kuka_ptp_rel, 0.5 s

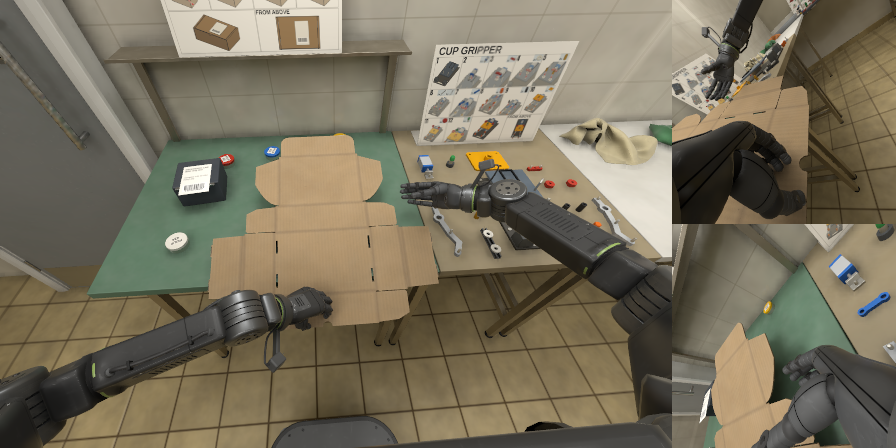R joints 46 53 -60 73 142 -40 30, 598 -218 970, 2 100 -3, 83 -3 -55, 79, tips 12 -7 104, 18 85 105, 4 85 105, -11 85 102, -24 85 87. L joints 26 43 -69 122 30 -47 14, 355 21 837, 7 -12 -99, -50 86 -13, 31, tips 13 -18 105, 17 -61 105, 4 -61 105, -10 -61 102, -23 -64 92. Torso joints 772. Base. Camera 129 -7 1437, 63 -5 -77, -7 -100 0

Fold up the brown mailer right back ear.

R: PTP_REL {A1 2.90, A2 -13.52, A3 0.42, A4 -15.45, A5 -2.76, A6 -1.67, A7 -2.69}
R: GRIP(79.1)
L: PTP_REL {A1 -0.12, A2 0.00, A3 -0.02, A4 0.08, A5 -0.24, A6 -0.02, A7 0.09}
L: GRIP(30.8)
